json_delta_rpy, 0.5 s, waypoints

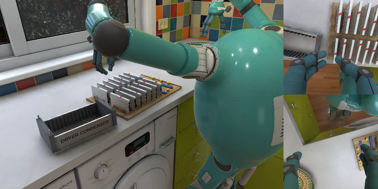R 280 -146 291, 0 0 -100, 0 100 0, 126, tips 0 -75 146, 12 74 147, -12 74 147. L 311 441 212, 3 -5 -100, 31 -95 6, 18, tips 0 18 145, 12 -17 147, -12 -17 147. Base. Camera -514 767 525, 77 -46 -45, -52 -85 -3

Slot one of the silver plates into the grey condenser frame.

{"right": {"position": {"x": 0.5, "y": -2.4, "z": -0.7}, "rotation": {"roll": 0.0, "pitch": 0.0, "yaw": -0.7}}, "left": {"position": {"x": 7.4, "y": -40.0, "z": -32.2}, "rotation": {"roll": 3.0, "pitch": 2.0, "yaw": -2.7}, "thumb": {"thumb_x": 0.0, "thumb_y": -0.5, "thumb_z": 0.6}, "index": {"index_x": 0.0, "index_y": -0.3, "index_z": 0.1}, "middle": {"middle_x": 0.0, "middle_y": -0.3, "middle_z": 0.1}}}
